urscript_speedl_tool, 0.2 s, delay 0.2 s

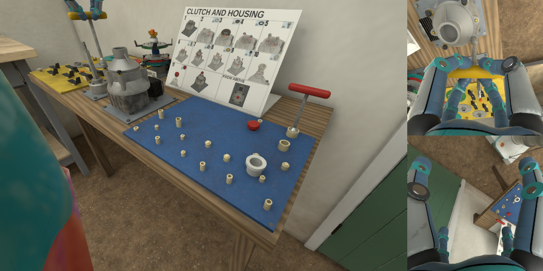R 394 -213 -61, 0 100 0, -68 0 73, 126, tips 0 -73 123, 72 0 123, 0 72 123, -72 0 123. L -283 30 525, -1 100 1, -14 1 -99, 18, tips 0 15 122, 16 0 122, 0 -16 122, -16 0 122. Base. Head 47 37. Camera 1088, 0 61 79, 100 0 0

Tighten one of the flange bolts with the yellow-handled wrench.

speedl(in_tool([0.000, 0.000, 0.000, 0.00, 0.00, 0.00]), a=5) # right
rq_move(0) # right
set_thumb([0.000, 0.000, 0.000]) # right
set_index([0.000, 0.000, 0.000]) # right
set_middle([0.000, 0.000, 0.000]) # right
set_ring([0.000, 0.000, 0.000]) # right
speedl(in_tool([-0.004, 0.001, -0.003, -0.01, -0.03, -1.95]), a=5) # left
rq_move(247) # left
set_thumb([0.000, 0.000, 0.000]) # left
set_index([0.000, 0.000, 0.000]) # left
set_middle([0.000, 0.000, 0.000]) # left
set_ring([0.000, 0.000, 0.000]) # left
set_base([0.000, 0.000, 0.00])
set_head([0.00, 0.00])
